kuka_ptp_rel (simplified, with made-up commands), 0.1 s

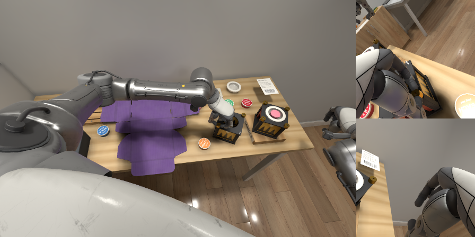R joints 12 43 -22 121 9 -67 42, 625 -335 993, 31 -6 -95, 95 0 31, 14, tips 16 29 122, 18 72 124, 7 47 80, -11 43 71. L joints 45 39 -62 113 65 -58 -14, 529 20 905, 1 1 -100, -6 100 1, 4, tips 17 -36 121, 19 -65 123, 7 -48 70, -11 -45 62. Torso joints 824. Base. Head 24 56. Camera 120 28 1510, 51 23 -83, 40 -92 0

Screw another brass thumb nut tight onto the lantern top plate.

R: PTP_REL {A1 -0.02, A2 -0.04, A3 -0.03, A4 -0.05, A5 -0.06, A6 0.05, A7 0.00}
L: PTP_REL {A1 2.62, A2 -1.90, A3 0.09, A4 -4.80, A5 8.80, A6 -5.00, A7 -14.07}
L: GRIP(0.0)
L: SET_middle({middle_x 0.0, middle_y -1.0, middle_z -0.9})
L: SET_ring({ring_x 0.0, ring_y -0.8, ring_z -1.0})
